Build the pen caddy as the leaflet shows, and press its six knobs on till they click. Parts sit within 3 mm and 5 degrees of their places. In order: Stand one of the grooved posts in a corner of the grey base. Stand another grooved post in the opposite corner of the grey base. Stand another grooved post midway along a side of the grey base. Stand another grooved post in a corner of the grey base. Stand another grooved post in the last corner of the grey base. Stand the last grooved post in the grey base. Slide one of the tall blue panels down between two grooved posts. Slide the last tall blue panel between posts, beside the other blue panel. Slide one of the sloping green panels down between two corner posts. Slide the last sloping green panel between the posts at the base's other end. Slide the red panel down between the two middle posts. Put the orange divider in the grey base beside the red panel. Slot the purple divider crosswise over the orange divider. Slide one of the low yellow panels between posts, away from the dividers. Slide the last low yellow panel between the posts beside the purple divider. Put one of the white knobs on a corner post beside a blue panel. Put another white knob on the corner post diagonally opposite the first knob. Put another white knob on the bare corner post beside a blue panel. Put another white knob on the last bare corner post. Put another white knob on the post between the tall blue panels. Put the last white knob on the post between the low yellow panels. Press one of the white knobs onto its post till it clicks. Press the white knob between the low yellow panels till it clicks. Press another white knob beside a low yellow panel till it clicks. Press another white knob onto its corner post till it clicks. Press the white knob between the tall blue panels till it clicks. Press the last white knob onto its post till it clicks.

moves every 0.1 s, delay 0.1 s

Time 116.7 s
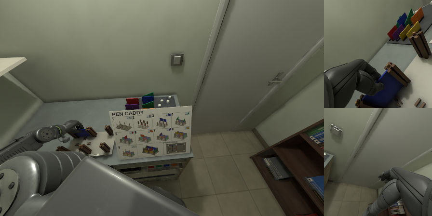C548 R609530314500600500539500592081t513490603i518589604m503590605r489590602l476588586e610502219 L380646334500599516489516402000t512468604i519456606m504457605r489459602l477461592e384575238 E523549

Lt497484493i495511495r500502499
Li496513494
Lt499492497i502507497m500501499r500501499
L500499499t501501501i502501500m500501500r501500500
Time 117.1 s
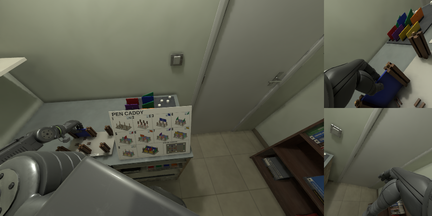C548 R609530314500600500539500592081t513490603i518589604m503590605r489590602l476588586e610502219 L379646334500599516489516402000t511468604i517456606m504457605r489459602l476461592e384575238 E523549

Lt501501500i501499500m500499500r500499500l500499500
Lt500502500i501498500m500499500r500498500l500498500
L500499499t500502500i501498500m500497500r500497500l500497500
Lt500503500i501497500m500497500r500496500l500496500
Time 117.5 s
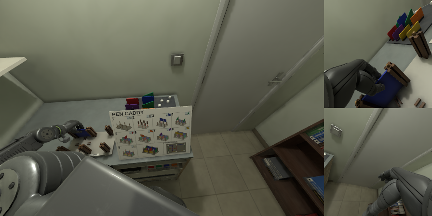C548 R609530314500600500539500592081t513490603i518589604m503590605r489590602l476588586e610502219 L380646333500599516489516402003t512471604i520454606m504456605r489459602l477460592e384575238 E523549

L500493499t500508500i500490499m500490500r500489500l499488500
L501484499t500506500i499491499m500490500l499486500
L502472502t500504500i498493500r500490500l500489500
L505462507500499500500l500493500
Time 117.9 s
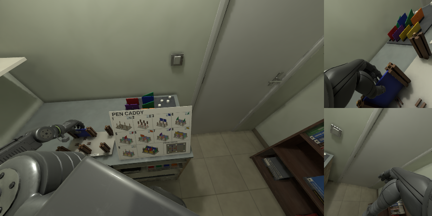C548 R609530314500600500539500592081t513490603i518589604m503590605r489590602l476588586e610502219 L380645333500599516489516402016t512476604i520447605m504448605r489450602l476450592e384574237 E523549

L511463519t501500500l501496500e494485510
L519473535499498500500e493493526
L526485549499498500500e493502543
L530493558499498500500m499500500e495506555
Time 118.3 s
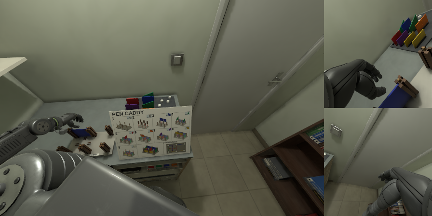C548 R609530314500600500539500592081t513490603i518589604m503590605r489590602l476588586e610502220 L382634339500599515490515402021t513477604i518444606m504445605r489444602l477443592e382569240 E523549

L534497560499498500500
L538498558498497500500
L542498554e503487568
L546498549498497500500e506474569
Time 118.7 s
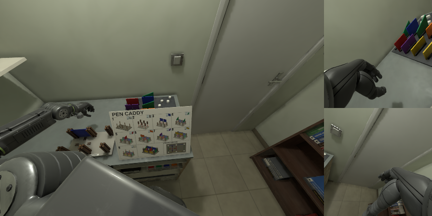C549 R609530314500600500539500592081t513490603i518589604m503590605r489590602l476588586e610502219 L393633358500599513492513401021t513477604i518444606m503445605r489444602l477442592e381570258 E523549

L550498544499497500500e511465571
L556499540498496500500e518465571
L561500537498497500500e525471569
Re500500500 L564501534498497499500e530481564
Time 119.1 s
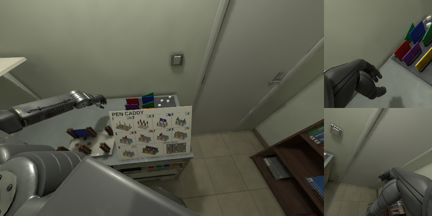C548 R609530314500600500539500592081t513490603i518589604m503590605r489590602l476588586e610502219 L408633373499599511495510401021t513477604i518444606m503445605r489444602l477442592e384560281 E523549

L565501532498497499500e535489558
L566502530498496499500e538496554
L567502530498496499500
L566501530498496499500
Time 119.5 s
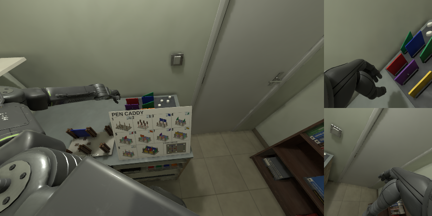C549 R609530314500600500539500592081t513490603i518589604m503590605r489590602l476588586e610502218 L429633385499600508499508400021t513477604i518444606m503445605r489444602l477442592e394555301 E523549

L565501530497497500500
L565500530497497500500
L565500531498497500500
L565500531498497500500e564504537
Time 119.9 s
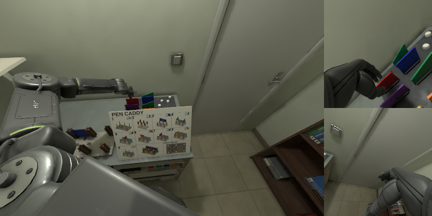C549 R609530314500600500539500592081t513490603i518589604m503590605r489590602l476588586e610502218 L450634395499600504503504400021t513477604i518444606m503445605r489444602l477442592e409556317 E523549

L561503529498497500500
L553508524498497500500
L539514518
L522519510
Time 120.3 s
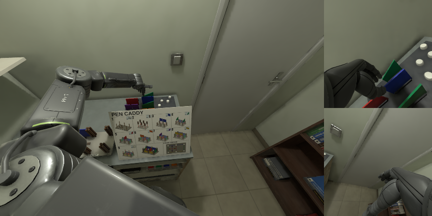C549 R609530313500600500539500592081t513490603i518589604m503590605r489590602l476588586e610502218 L470635405499600501507501400021t513477604i518444606m503445605r489444602l477442592e429558327 E523549

L509518503
hold
L499505499
hold
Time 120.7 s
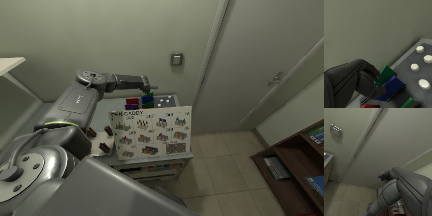C549 R609530313500600500539500592081t513490603i518589604m503590605r489590602l476588586e610502218 L476641407499600500508500400021t513477604i518444606m503445605r489444602l477442592e437562329 E523549

hold
hold
L500503498
L500507497501500499500
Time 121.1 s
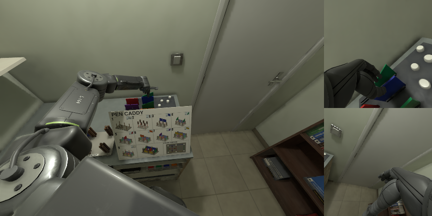C549 R609530313500600500539500592081t513490603i518589604m503590605r489590602l476588586e610502218 L476642408499600501508501400021t513477604i518444606m503445605r489444602l477442592e437563329 E523549

L500512497
L500515498
L500515498
L500511498
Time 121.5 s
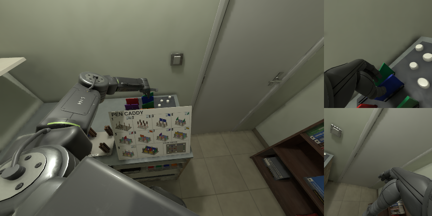C549 R609530313500600500539500592081t513490603i518589604m503590605r489590602l476588586e610502218 L476645407500600501507501400021t513477604i518444606m503445605r489444602l477442592e438565329 E523549

L500507498
hold
hold
hold
